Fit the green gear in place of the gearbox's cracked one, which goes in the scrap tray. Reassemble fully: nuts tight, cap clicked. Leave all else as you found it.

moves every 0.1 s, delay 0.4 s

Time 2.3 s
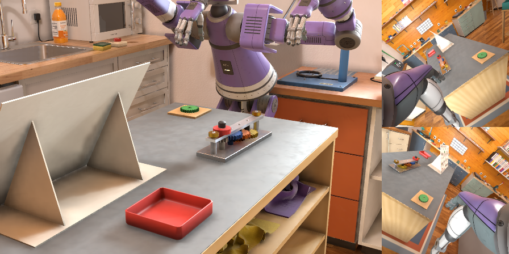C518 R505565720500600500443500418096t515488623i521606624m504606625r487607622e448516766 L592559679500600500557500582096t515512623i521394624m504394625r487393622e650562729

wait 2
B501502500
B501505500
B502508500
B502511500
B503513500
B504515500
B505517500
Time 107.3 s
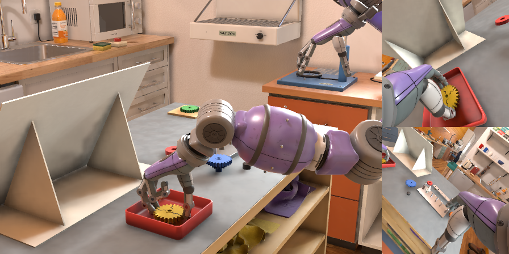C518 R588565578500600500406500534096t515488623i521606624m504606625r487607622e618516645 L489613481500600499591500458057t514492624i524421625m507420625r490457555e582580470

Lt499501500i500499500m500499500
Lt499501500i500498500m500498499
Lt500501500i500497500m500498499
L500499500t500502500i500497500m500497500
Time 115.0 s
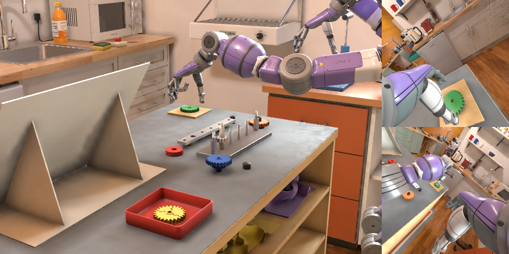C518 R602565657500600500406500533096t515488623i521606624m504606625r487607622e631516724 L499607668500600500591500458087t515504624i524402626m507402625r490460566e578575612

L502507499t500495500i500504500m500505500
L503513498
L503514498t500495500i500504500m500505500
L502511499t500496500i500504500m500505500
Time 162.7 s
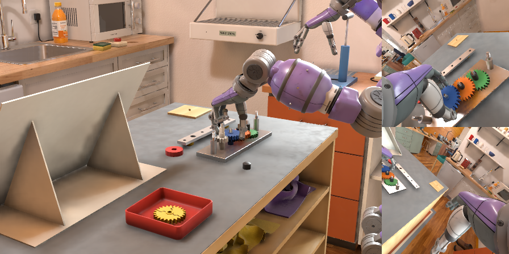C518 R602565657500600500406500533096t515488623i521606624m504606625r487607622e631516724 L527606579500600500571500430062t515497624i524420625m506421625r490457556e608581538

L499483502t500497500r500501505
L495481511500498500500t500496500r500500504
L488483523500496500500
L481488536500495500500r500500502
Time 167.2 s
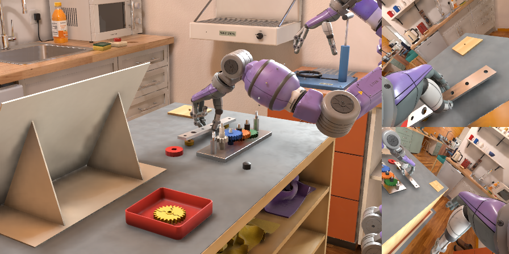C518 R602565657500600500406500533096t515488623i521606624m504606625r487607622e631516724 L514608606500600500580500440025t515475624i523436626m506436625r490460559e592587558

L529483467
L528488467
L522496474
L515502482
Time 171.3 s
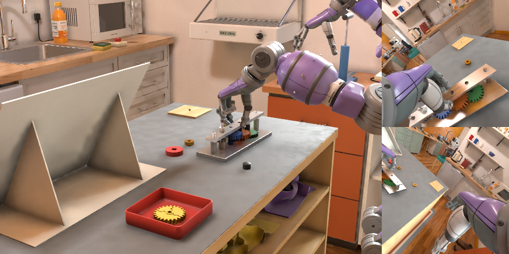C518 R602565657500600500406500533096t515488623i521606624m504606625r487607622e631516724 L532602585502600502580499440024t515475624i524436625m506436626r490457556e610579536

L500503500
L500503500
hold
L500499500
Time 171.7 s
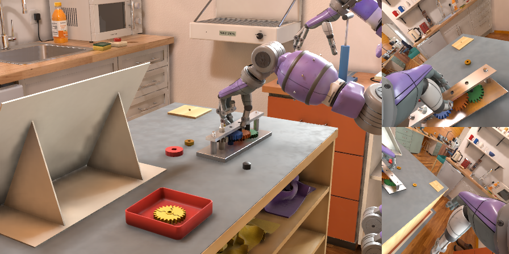C518 R602565657500600500406500533096t515488623i521606624m504606625r487607622e631516724 L532602585502600502580499440024t515475624i524436625m506436626r490457556e610579536

hold
L500500500
hold
hold
hold
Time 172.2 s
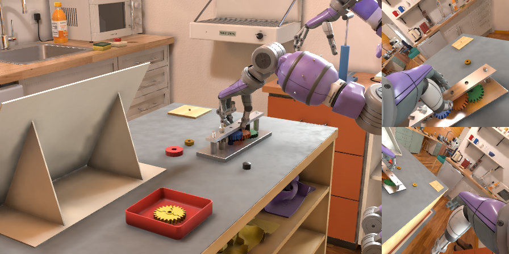C518 R602565657500600500406500533096t515488623i521606624m504606625r487607622e631516724 L532602585502600502580499440024t515475624i524436625m506436626r490457556e610579536

hold
L500500500
L500501500
L500502500
hold
L500500500
hold
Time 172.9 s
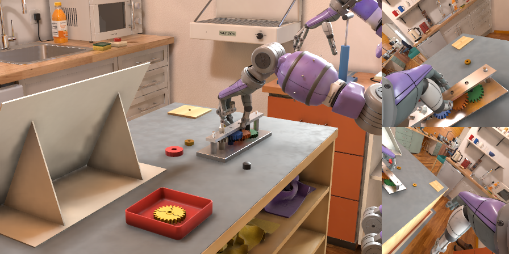C518 R602565657500600500406500533096t515488623i521606624m504606625r487607622e631516724 L532602585502600502580499440024t515475624i524436625m506436626r490457556e610579536

hold
L500501500t501484496i499508498m500507497
Lt500497500i500501500m500501500
Lt500501500i500499500m500499500
L500501500t500501500i500499500m500499500
Lt500501500i500498500m500498500
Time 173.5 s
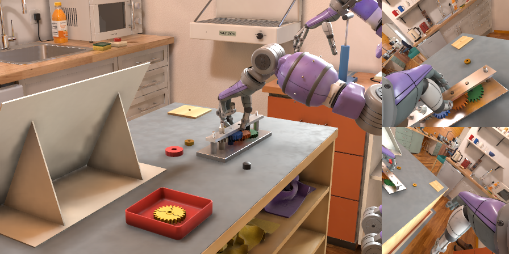C518 R602565657500600500406500533096t515488623i521606624m504606625r487607622e631516724 L532603585502600502580499440025t515475624i524436625m506436626r490457556e611579536

Lt500502500i500497500m500497500
L500499500t500506500i500492500m500491500r500501503
L500497500t500510500i500489500m500487500r500501505
L500495500t500506500m500490500r500501505
L499492500r500501505
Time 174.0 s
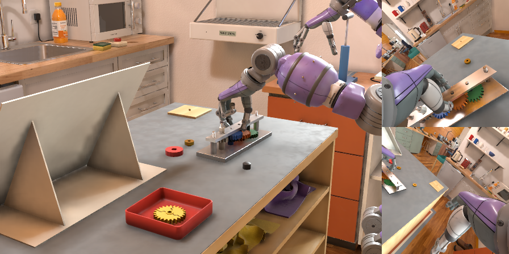C518 R602565657500600500406500533096t515488623i521606624m504606625r487607622e631516724 L532603585502600502580499440030t515478625i524433626m506433626r490457556e611579536

L493490500m500500499r500501505
L484490501r500501504
L471494502
L461497502499499501500
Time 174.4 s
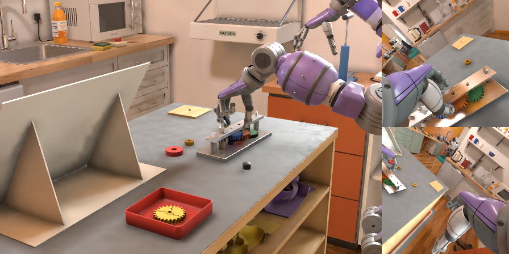C518 R602565657500600500406500533096t515488623i521606624m504606625r487607622e631516724 L532601585502600502580499440049t515485625i524422626m506421626r490458562e610579536

L455500503
L455503502499499502500
L460511502499499502500r500500501
L466519502499498502500
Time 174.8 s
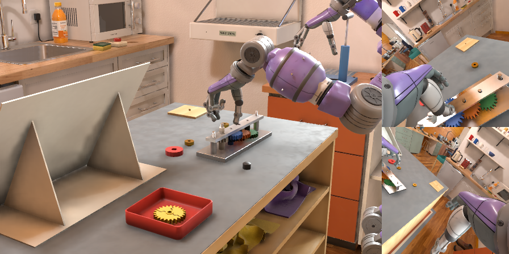C518 R602565657500600500406500533096t515488623i521606624m504606625r487607622e631516724 L520598585502600502581499441049t515485625i524422626m506422625r490459565e600581546

L478521501
L490519500499499502500
L497514499
L499508499
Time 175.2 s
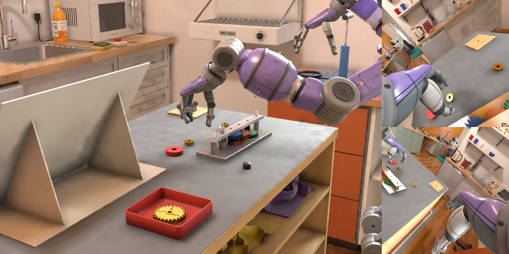C518 R602565657500600500406500533096t515488623i521606624m504606625r487607622e631516724 L503602587501600501581500442049t515485625i524422626m506422625r490459566e589579559

L500503500
L500502500
hold
hold
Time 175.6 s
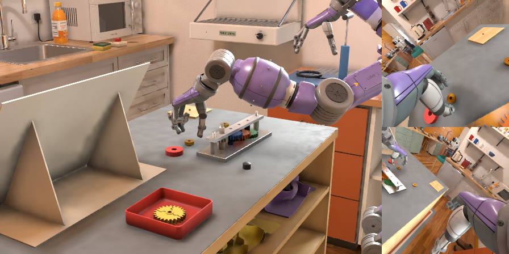C518 R602565657500600500406500533096t515488623i521606624m504606625r487607622e631516724 L500608587500600501582500443049t515485625i524422626m506422625r490459566e588581561

hold
L499507501499500500500t500495500i499506500m501504501
L498513501
L499514501t500495500i500506500m500505500
L500510500t500495500i500506500m500506500
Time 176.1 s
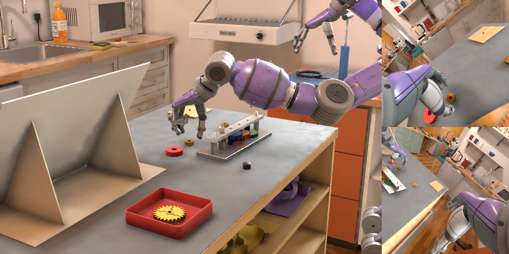C518 R602565657500600500406500533096t515488623i521606624m504606625r487607622e631516724 L500609587500600501582501443049t515485625i524422626m506422625r490459566e588581561

L500507500t500496500i500506500m500506500
L500504500t500495500i500507500m500505500
L500502500500500499500t500495500i500507500m500506500
Lt500495500i500507500m500506500
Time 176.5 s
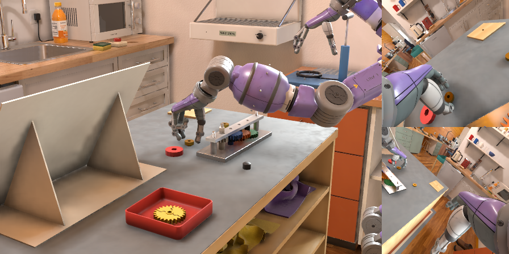C518 R602565657500600500406500533096t515488623i521606624m504606625r487607622e631516724 L500613587500600500582500443038t515480625i524428626m506426626r490459566e589583561

Lt500495500i500507500m500506500
Lt500499500i500502500m500506500
Li500501499m500506499
Lt501494499i499505499m500502499r500500499
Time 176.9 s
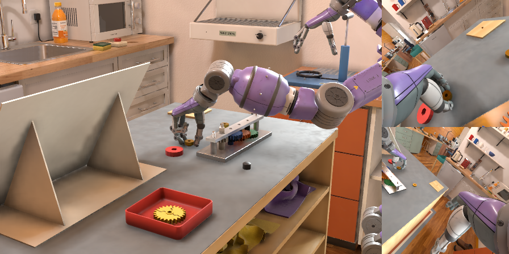C518 R602565657500600500406500533096t515488623i521606624m504606625r487607622e631516724 L500615587500600500582499443025t515475625i524436626m506434626r490459566e589584562

Lt501488497i499507498m500502498r500500498
Lr500500497
Lt501488497i499507498m500504498r500500497
L500498500r500500497
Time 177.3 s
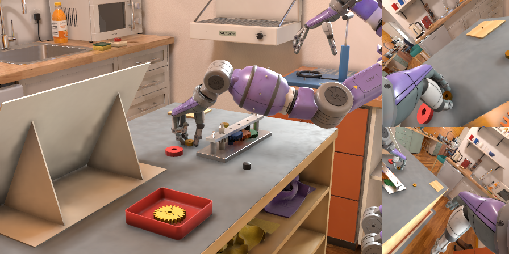C518 R602565657500600500406500533096t515488623i521606624m504606625r487607622e631516724 L500615587501600500582499443022t515475625i524439626m507439626r490459566e589584562

L500495499m499505498r500500497
L501489498
L503483495r500500497
L508476486
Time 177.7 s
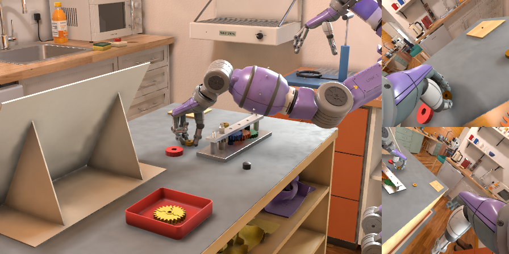C518 R602565657500600500406500533096t515488623i521606624m504606625r487607622e631516724 L500615587501600500582499443019t514473624i524440626m507438625r490459563e589584562

L514472477500501500500
L519473470r500499498
L521475467t502489498
L521477466t502488497i498508497m500506498r500499498
